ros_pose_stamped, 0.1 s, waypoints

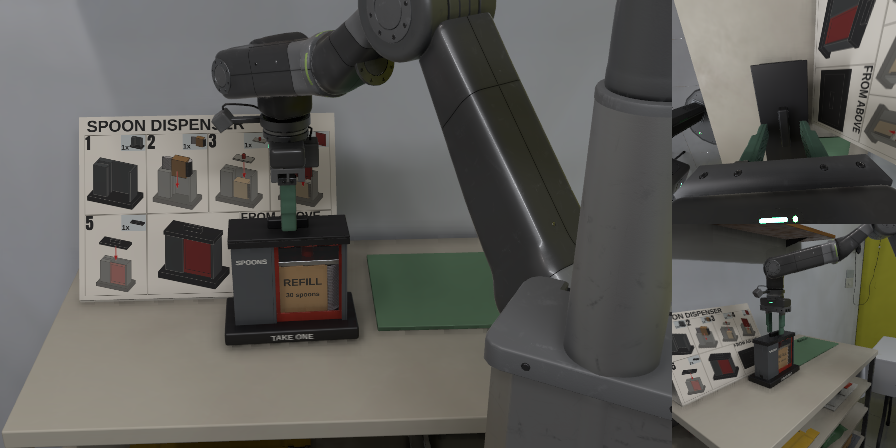R 360 555 189, 0 0 -100, 83 56 0, 45. Base. Camera -593 -61 715, 79 44 -43, 49 -87 0
pose: {position: {x: 0.3601, y: 0.5554, z: 0.1893}, orientation: {x: 0.469, y: 0.883, z: 0.001, w: 0.001}}
gripper: {position: 0.0450}
base: {forward: 0.0000, left: 0.0000, turn_left: 0.000}

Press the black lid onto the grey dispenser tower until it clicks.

pose: {position: {x: 0.3359, y: 0.5385, z: 0.2490}, orientation: {x: 0.470, y: 0.883, z: 0.000, w: 0.001}}
base: {forward: -0.0001, left: -0.0003, turn_left: 0.000}
